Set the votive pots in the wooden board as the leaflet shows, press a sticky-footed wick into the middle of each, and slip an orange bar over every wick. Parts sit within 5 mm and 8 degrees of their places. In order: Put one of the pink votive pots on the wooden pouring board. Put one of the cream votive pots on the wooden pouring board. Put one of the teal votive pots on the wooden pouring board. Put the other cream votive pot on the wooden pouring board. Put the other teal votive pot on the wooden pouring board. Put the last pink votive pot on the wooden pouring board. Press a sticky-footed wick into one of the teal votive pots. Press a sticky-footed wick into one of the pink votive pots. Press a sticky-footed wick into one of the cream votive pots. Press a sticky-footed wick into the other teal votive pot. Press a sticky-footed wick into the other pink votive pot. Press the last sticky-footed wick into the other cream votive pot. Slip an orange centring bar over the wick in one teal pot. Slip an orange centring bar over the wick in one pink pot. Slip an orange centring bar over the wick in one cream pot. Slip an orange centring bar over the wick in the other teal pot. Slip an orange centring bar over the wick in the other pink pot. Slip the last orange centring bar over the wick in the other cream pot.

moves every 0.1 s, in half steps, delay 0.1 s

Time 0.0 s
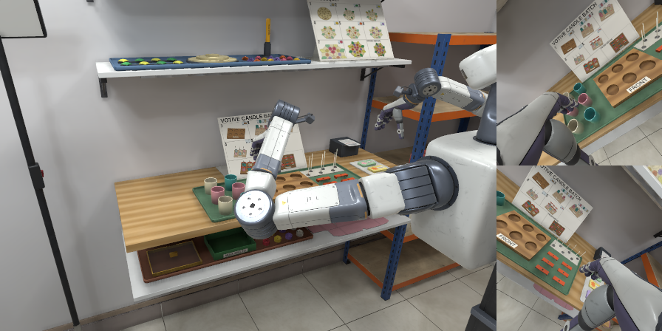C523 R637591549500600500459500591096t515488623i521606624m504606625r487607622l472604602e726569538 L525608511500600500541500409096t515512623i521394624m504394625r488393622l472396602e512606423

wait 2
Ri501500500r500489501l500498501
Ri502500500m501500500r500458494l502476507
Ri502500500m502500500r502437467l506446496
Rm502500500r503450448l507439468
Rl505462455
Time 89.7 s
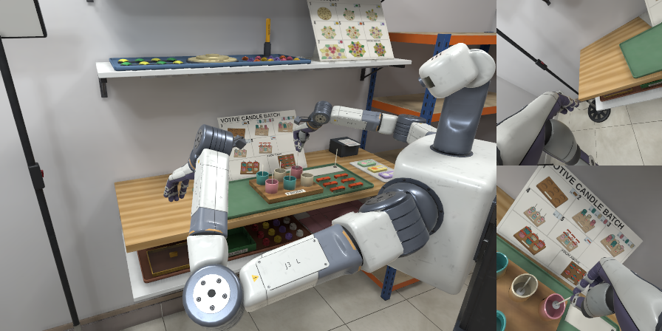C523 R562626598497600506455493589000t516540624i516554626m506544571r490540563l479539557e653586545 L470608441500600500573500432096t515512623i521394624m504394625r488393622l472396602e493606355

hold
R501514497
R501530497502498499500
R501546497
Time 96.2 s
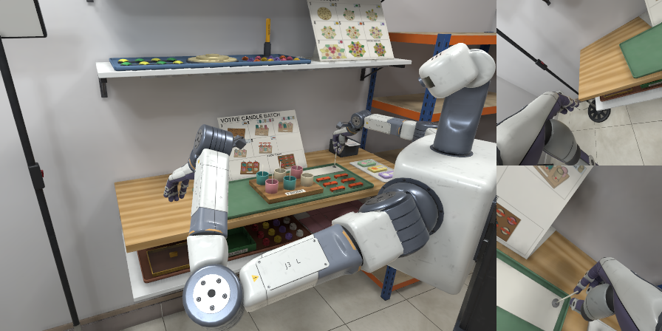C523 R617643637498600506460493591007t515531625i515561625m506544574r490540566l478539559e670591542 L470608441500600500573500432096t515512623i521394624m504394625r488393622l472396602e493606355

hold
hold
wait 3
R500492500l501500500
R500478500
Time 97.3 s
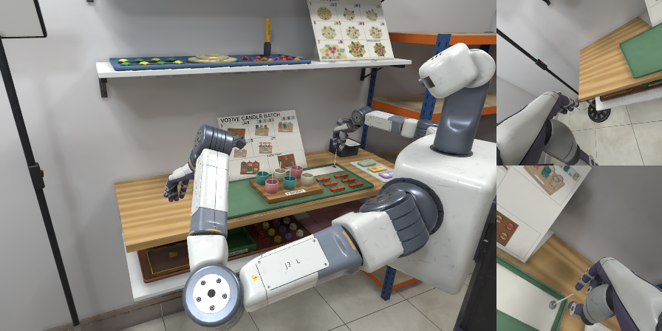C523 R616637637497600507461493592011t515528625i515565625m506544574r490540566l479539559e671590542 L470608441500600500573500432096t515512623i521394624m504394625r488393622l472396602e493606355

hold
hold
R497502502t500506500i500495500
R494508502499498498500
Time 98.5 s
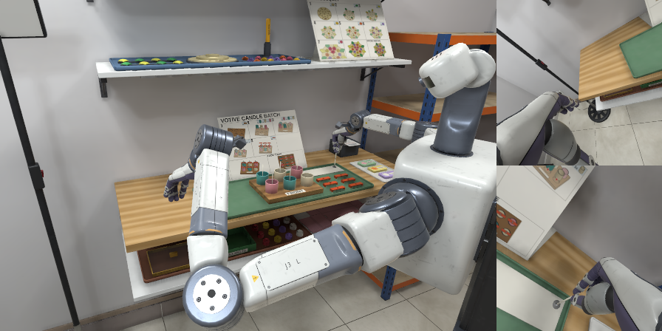C523 R616643638497600506460493591000t515540625i516554626m506544574r490540566l479539559e669592542 L470608441500600500573500432096t515512623i521394624m504394625r488393622l472396602e493606355

Rm500500498r500500498
Rm500500498
R500500500
R499490498
R495474493
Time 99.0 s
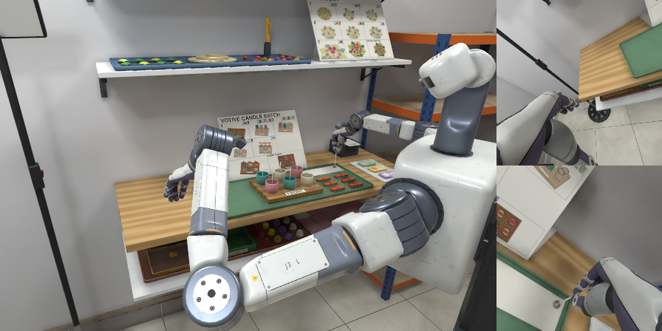C523 R616642637498600506460493592000t515540625i516554626m506544571r490540564l479539558e669591542 L470609441500600500573500432096t515512623i521394624m504394625r488393622l472396602e493606355

R485458481
R472448463500498500500
R459444443500496500500e527474496
R447448427500496500500
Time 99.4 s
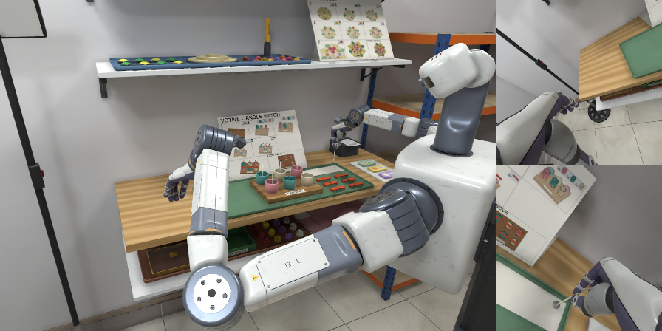C523 R612634632497600506460493591000t515540625i516554626m506544571r490540564l479539558e672589542 L470608441500600500573500432096t515512623i521394624m504394625r488393622l472396602e493606355

R438456417500496500500
R434464412500496500500
R433474410500496500500
R429480408498496501500
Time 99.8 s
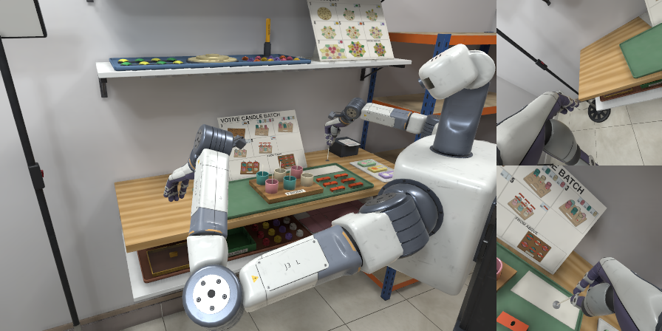C523 R599625616497600507457492590000t515540625i516554626m506544571r490540564l479539558e677585540 L470608441500600500573500432096t515512623i521394624m504394625r488393622l472396602e493606356

R428484406497496499500
R428488406499496498500
R432496408500496500500
R434502412498496501500
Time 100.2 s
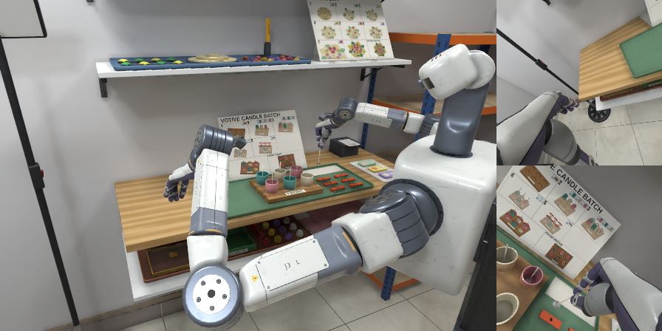C523 R584622597497600507455493589000t515540625i516554626m506544571r490540564l479539558e675585541 L470608441500600499573500432096t515512623i521394624m504394625r488393622l472396602e493606356

R442506423497496499500
R451512436
R464516452
R477518470
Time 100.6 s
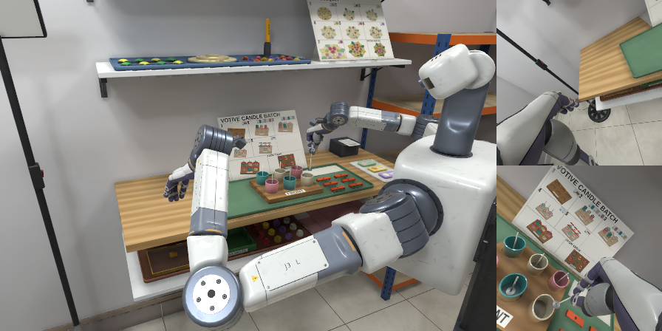C523 R572625581497600506453493588000t515540625i516554626m506544571r490540564l479539558e668586543 L470609441500600499573500432096t515512623i521394624m504394625r488393622l472396602e493606356

R490514485
R495508493
hold
hold
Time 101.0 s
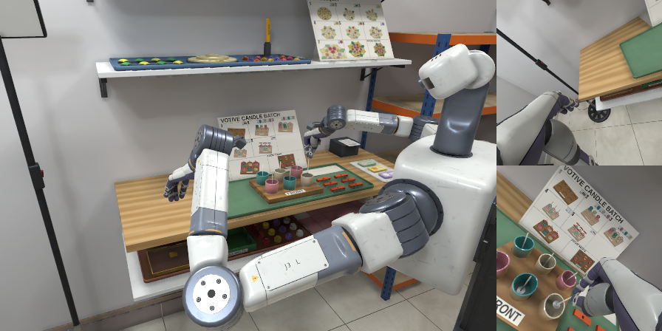C523 R571626579497600506453493588000t515540625i516554626m506544571r490540564l479539558e667587543 L470608441500600500573500432096t515512623i521394624m504394625r488393622l472396602e493606356

hold
R499514498e504496499
R499530498501498502500
R502546499
R502554499
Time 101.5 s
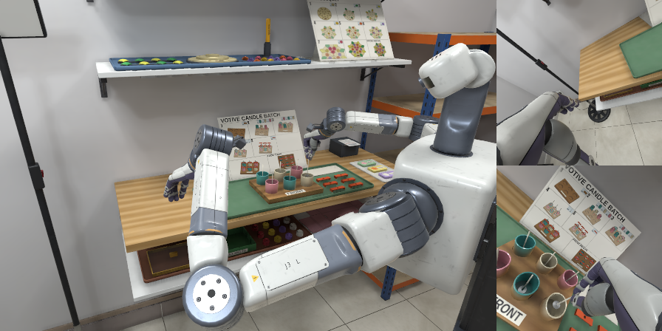C523 R571630578496600506452493588000t515540625i516554626m506544571r490540564l479539558e667588543 L470609441500600500573500432096t515512623i521394624m504394625r488393622l472396602e493606355

R500550500
R498540501
R498526501
R500518500
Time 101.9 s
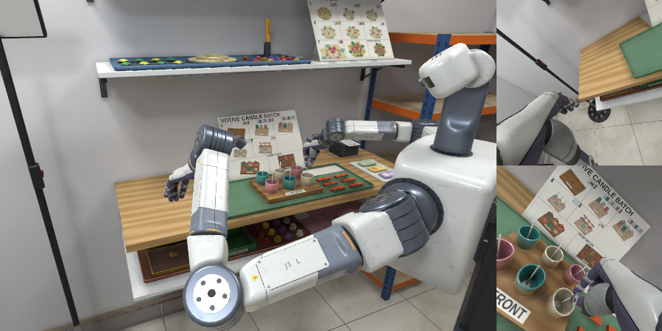C523 R571640578497600506452493588000t515540625i516554626m506544571r490540564l479539558e667590543 L470609441500600499573500432096t515512623i521394624m504394625r488393622l472396602e493606355

hold
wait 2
Rt501502499i500498499r500500499
Rt500501500i500499500
Rt500499500i500501500r500500501
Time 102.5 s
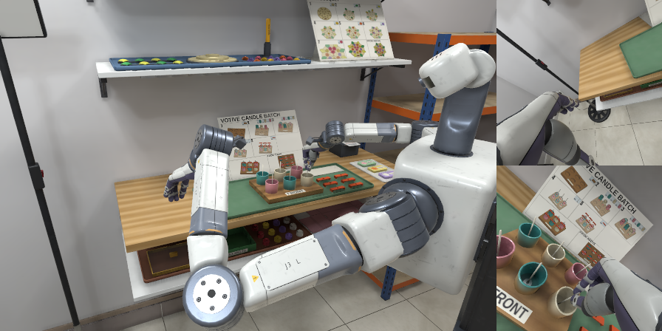C523 R571641578496600506452493588000t515540624i516555626m506544571r490540563l479539557e667591543 L470608441500600500573500432096t515512623i521394624m504394625r488393622l472396602e493606355

R500502500t500497500i500503500r500500501
Rt500494500i499505500
Rt500488500i499511500m500500502r500500501l500500501
Rt500491500i499509500
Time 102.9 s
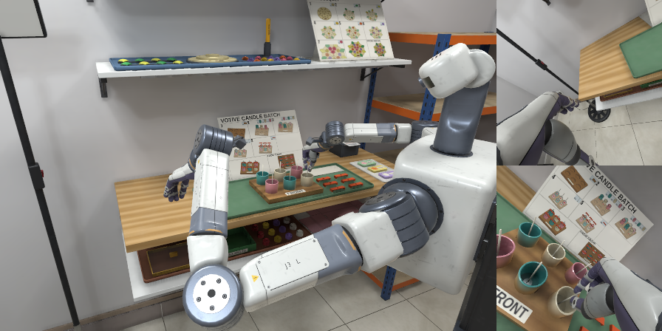C523 R571641578496600506452493588003t515534625i515560626m506544571r490540564l479539558e667591543 L470609441500600500573500432096t515512623i521394624m504394625r488393622l472396602e493606355

Ri499505500m500500502r500500501l500500502
Ri500501500m500500502r500500501
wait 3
R500498500
R500482500
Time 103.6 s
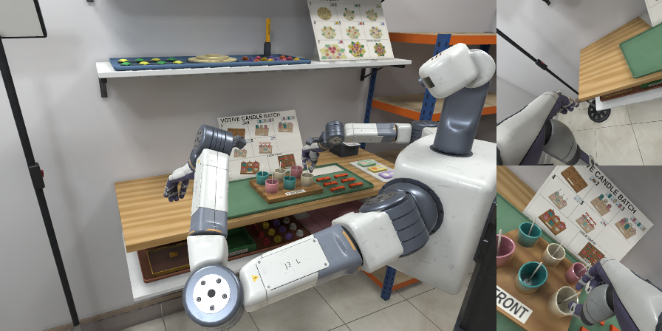C523 R571641578496600506452493588011t515528625i515565626m507544574r490540566l478539560e667591543 L470608441500600500573500432096t515512623i521394624m504394625r488393622l472396602e493606355

R502462503500502500500
R516450516499504498500
R534454532496504498500
R557484555496504498500
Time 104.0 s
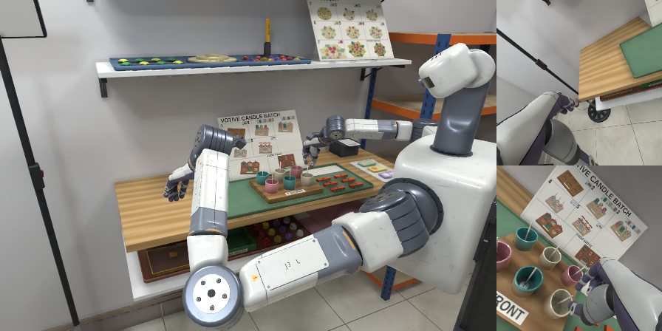C523 R572635579497600506453493588011t515528625i515565626m507544574r490540566l478539560e668589543 L470609441500600500573500432096t515512623i521394624m504394625r488393622l472396602e493606355

R572518569496504498500
R573552571496504498500
R564570561496504498500
R549586546496506498500
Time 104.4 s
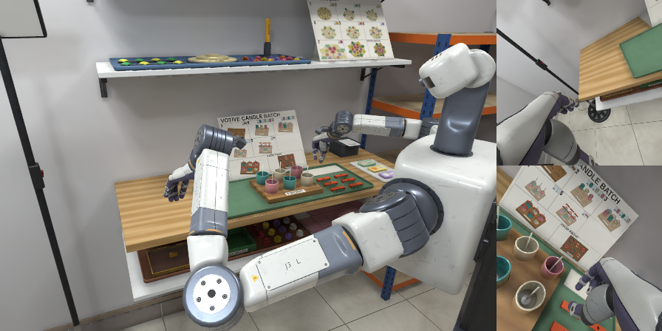C523 R585637592498600503456496590011t515528625i515565626m507544574r490540566l478539560e675588541 L470608441500600500573500432096t515512623i521394624m504394625r488393622l472396602e493606355

R535590534
R522584521497504499500
R514570513
R505550507
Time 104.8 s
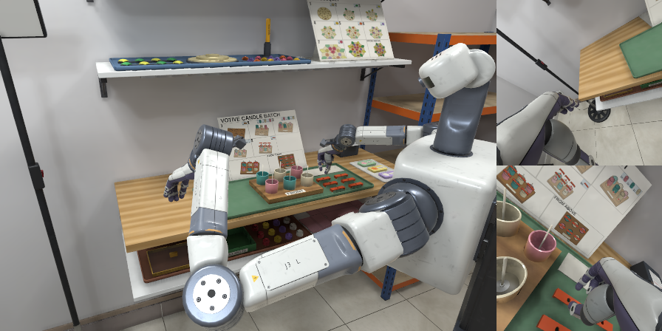C523 R593656599500600500459500591011t515528625i515565626m507544574r490540566l478539560e677593540 L470608441500600500573500432096t515512623i521394624m504394625r488393622l472396602e493606355

R502534503
R500518500
hold
hold
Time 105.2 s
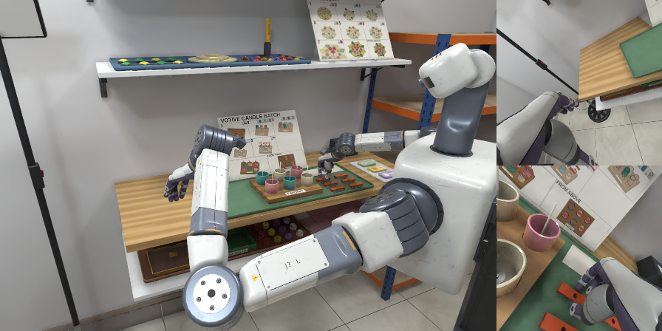C523 R594662600500600500459500591011t515528625i515565626m507544574r490540566l478539560e676595540 L470608441500600500573500432096t515512623i521394624m504394625r488393622l472396602e493606355

R500500500
hold
Rt500506500i500494500
R502500499499500498500
Rt500506500i500493500
Rt501502499i501496499
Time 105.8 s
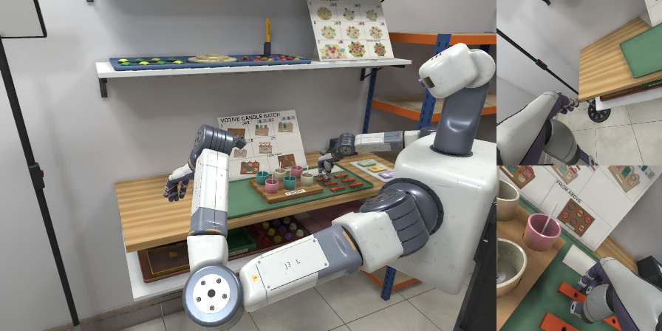C523 R594662600500600500459500591006t515532625i515562626m507544574r490540566l478539560e676595540 L470608441500600500573500432096t515512623i521394624m504394625r488393622l472396602e493606355

Rt501506498i502492497m500500498r500500498l501500498
Ri501493497m500500497r500500497
Rt501509498i501493498m500500497l501500497
Rt500508498m500500497r500500497
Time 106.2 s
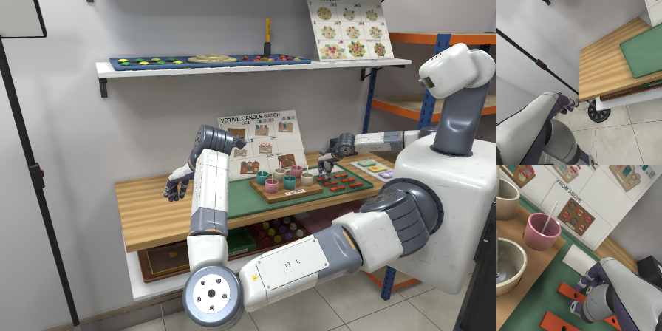C523 R594662600500600500459500591006t515531625i516560626m507544573r490540564l479539558e676595540 L470608441500600500573500432096t515512623i521394624m504394625r488393622l472396602e493606355

Rm500500497r500500497l500500498
R499498498
R497482499i501492498m500500497r500501498l500501498
R494462499
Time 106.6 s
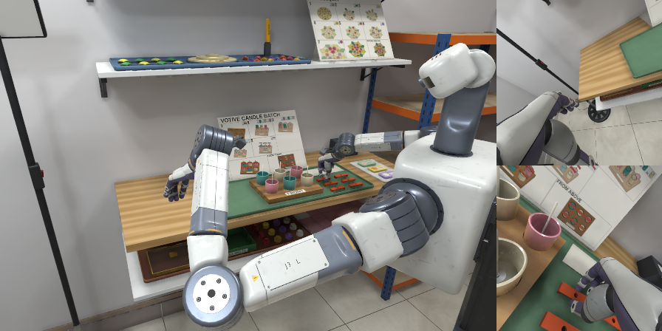C523 R594662600500600500459500591005t515532625i516561626m507544569r490540561l479539555e676594540 L470608441500600500573500432096t515512623i521394624m504394625r488393622l472396602e493606355

R482442495e493480505
R469432490e486478507
R448422485t502508498m500500499r500501499
R431422482
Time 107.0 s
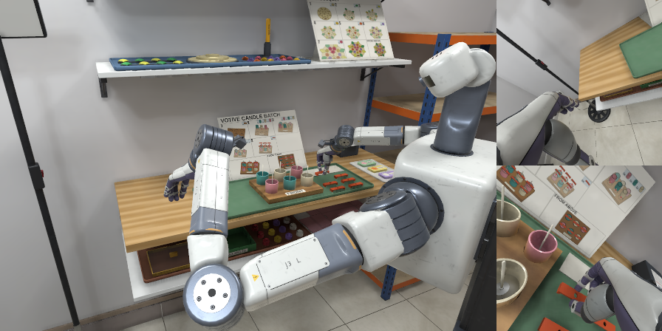C523 R589650599500600500459500591005t515532625i516561626m507544567r490541560l479540554e673591541 L470608441500600500573500432096t515512623i521394624m504394625r488393622l472396602e493606355

R415428479
R407438474
R400450472
R397458471
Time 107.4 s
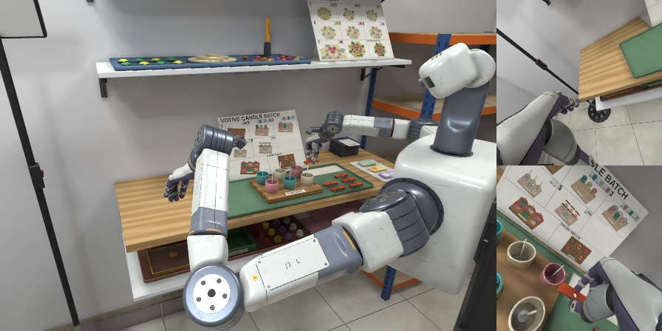C523 R575637595500600500459500591005t515532625i516561626m507544566r490542559l479540554e663589544 L470608441500600499573500432096t515512623i521394624m504394625r488393622l472396602e493606355

R395468471
R394474469
R392482470
R392490470
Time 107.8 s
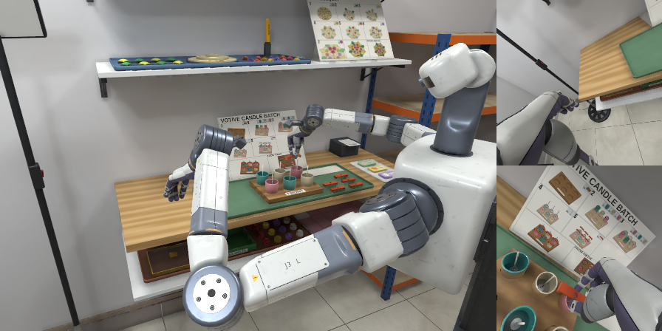C523 R550629588500600500459501591005t515532625i516561626m507544566r490542559l479540554e639587545 L470608441500600499573500432096t515512623i521394624m504394625r488393622l472396602e493606355

R395500471
R400508472
R421520477
R440528483
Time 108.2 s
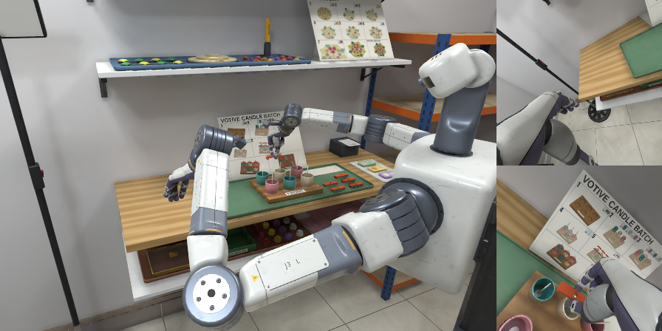C523 R529630583501600499459501591005t515532625i516561626m507544566r490542559l479540554e619587540 L470609441500600499573500432096t515512623i521394624m504394625r488393622l472396602e493606355

R464530491503502501500
R482524495
R493514497
hold
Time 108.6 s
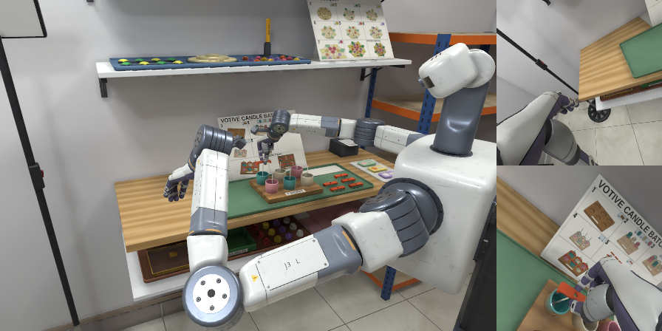C523 R523635581501600501460500592005t515532625i516561626m507544566r490542559l479540554e614589538 L470609441500600499573500432096t515512623i521394624m504394625r488393622l472396602e493606355

hold
hold
R501502502
R504508502
R504524502
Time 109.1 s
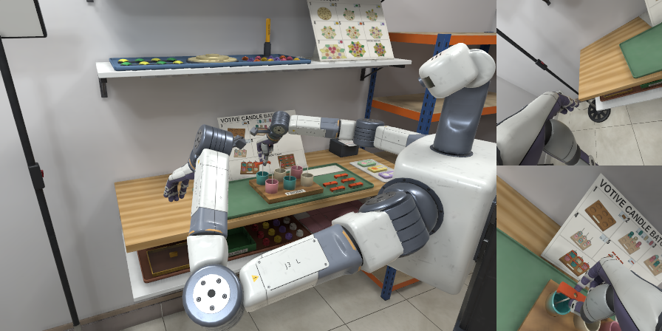C523 R522636581500600501460500591005t515532625i516561626m507544566r490542559l479540554e614589538 L470608441500600500573500432096t515512623i521394624m504394625r488393622l472396602e493606355

R501540502t500507498l500501499
R498548501500502500500
R498544501
R500534500
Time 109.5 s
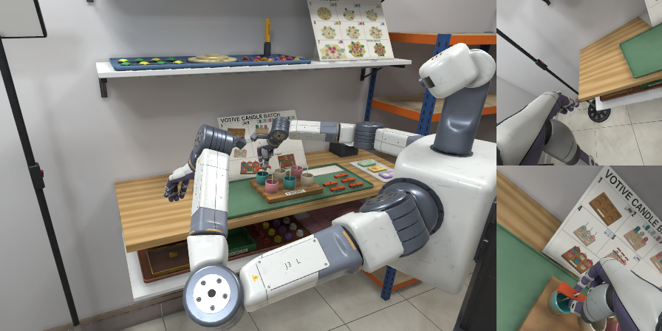C523 R523642581501600501460500592005t515532625i516560626m507544566r490542559l478541553e614592537 L470608441500600500573500432096t515512623i521394624m504394625r488393622l472396602e493606355

R500520500
hold
R500504500
hold
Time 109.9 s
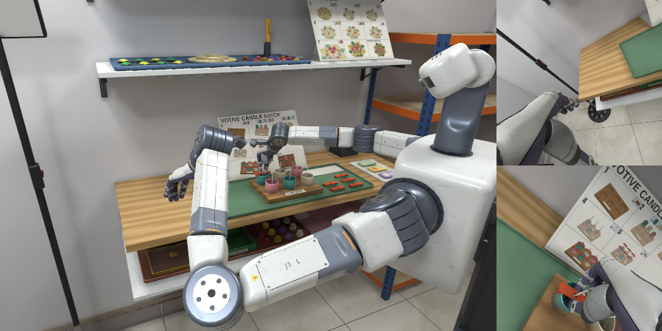C523 R523647581500600501460500592005t515532624i516560626m507544566r490542559l478541553e613594537 L470608441500600500573500432096t515512623i521394624m504394625r488393622l472396602e493606355

hold
hold
Rt500504499i500496499
Rt500499500i500499500
Rt500498500i500502500
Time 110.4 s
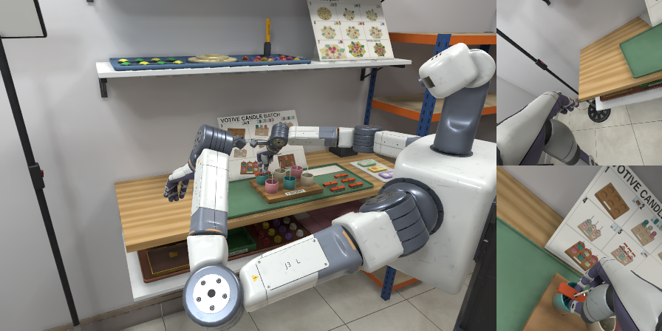C523 R523647581500600501460500592006t515531625i516561626m507544566r490542559l478541553e613594537 L470608441500600500573500432096t515512623i521394624m504394625r488393622l472396602e493606355

Rt500496500i500504500
Rt500496500i499505500
hold
Rt500496500
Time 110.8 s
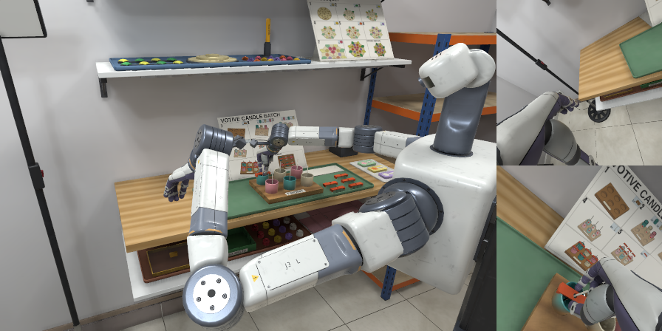C523 R523647581500600501460500592010t515529624i515564626m507544566r490542559l478541553e613594537 L470608441500600500573500432096t515512623i521394624m504394625r488393622l472396602e493606355

hold
Ri500503500
Rt500496501
R500500500
R500496500t501495501i500503500
R500486500i500503500
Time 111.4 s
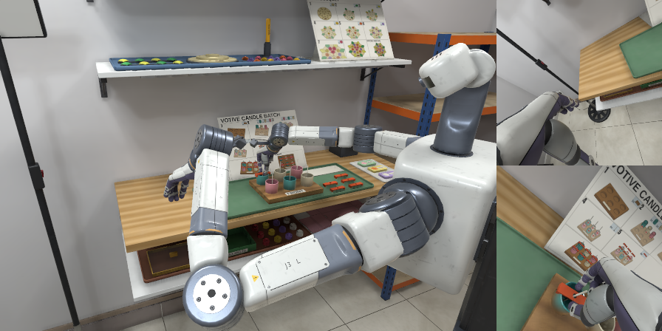C523 R523647581500600501461500592012t515527624i515565626m507544566r490542559l478541553e613594537 L470608441500600500573500432096t515512623i521394624m504394625r488393622l472396602e493606355

R500470500i500503500
R507452500
R520434501t500503500i500499500m500500502r500499503l500499502
R545434505t500504500i500498500m500500506r500498503l500499504
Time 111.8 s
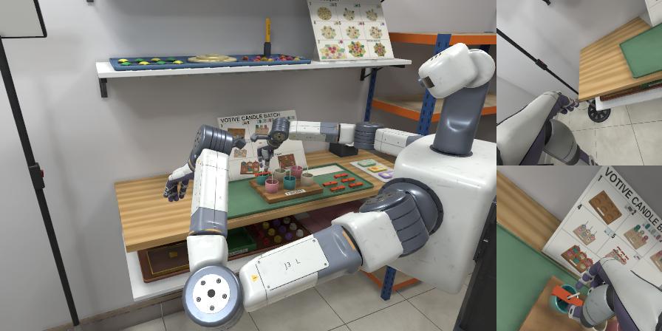C523 R524638581500600501461499592017t516524625i515568626m507544567r490541559l478541554e616590538 L470609441500600500573500432096t515512623i521394624m504394625r488393622l472396602e493606355

R574444509m500500503r500498504l500500503
R600462511499498498500m500500502r500499503l500500503
R613478512t499501500i499499500m499500502
R614494511r500500502
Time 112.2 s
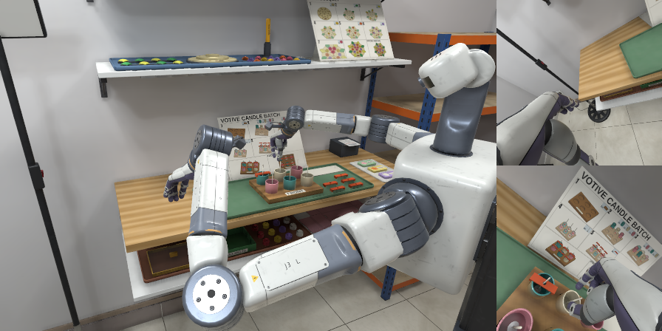C523 R543629583501600501460499592013t516527625i515566626m507544571r490539564l478540558e635586544 L470608441500600500573500432096t515512623i521394624m504394625r488393622l472396602e493606355

R614504511m500500502r500501502l501499502
R613512512m500500502
R611520513m500500502
R610530512498500501500
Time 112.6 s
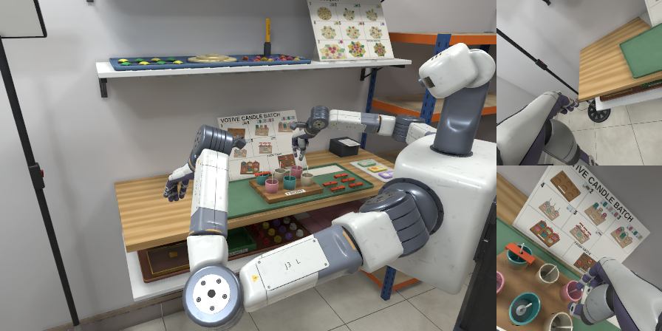C523 R563631585501600501460499592012t515528625i515566626m506543573r490540566l479539560e652587545 L470609441500600500573500432096t515512623i521394624m504394625r488393622l472396602e493606355

R607536511i500499500
R604548511
R597556511
R584568510
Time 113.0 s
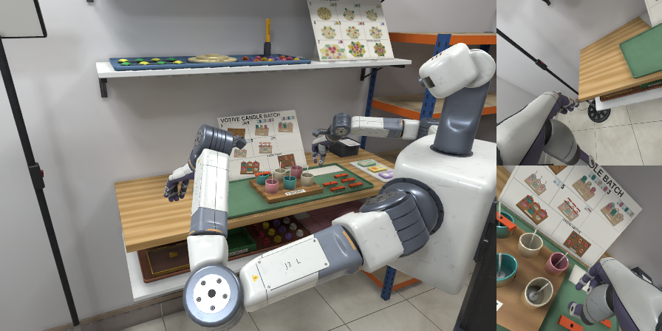C523 R585639587500600501460499592012t515528625i515566626m506543574r490540566l479539560e673588541 L470608441500600500573500432096t515512623i521394624m504394625r488393622l472396602e493606355

R572578509
R552578505
R532572505500498500500
R516558501
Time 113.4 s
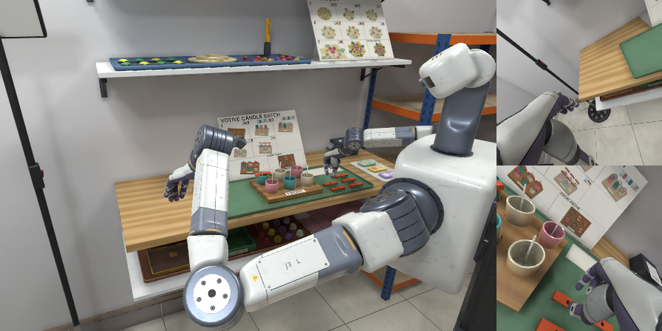C523 R598654588500600500459500591012t515528625i515565626m506543574r490540566l479539560e685590537 L470608441500600500573500432096t515512623i521394624m504394625r488393622l472396602e493606355

R504544499
R500526500
hold
hold
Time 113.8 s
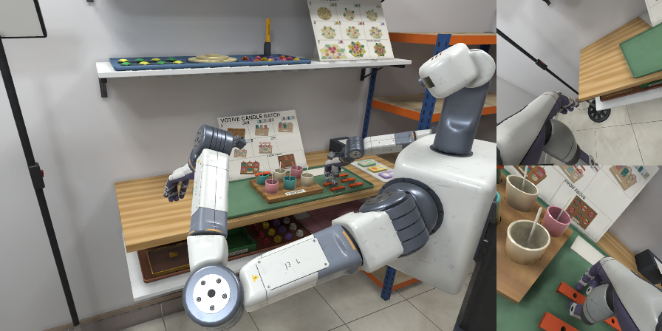C523 R599662588500600500459500591012t515528625i515565626m506543574r490540566l479539560e685592536 L470609441500600500573500432096t515512623i521394624m504394625r488393622l472396602e493606355

hold
R499500498t500507500i501494500
R498500497497502499500
Rt500507500i501493500
R500500500500500500500t500503499i500496499
